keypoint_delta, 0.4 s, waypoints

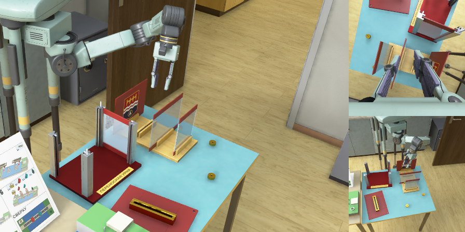R 32 753 1372, -8 95 -30, -97 0 24, 34. Base. Camera 1795, 6 54 84, 99 -11 0

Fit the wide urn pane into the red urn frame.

R544517520473497488485498517 B500500500
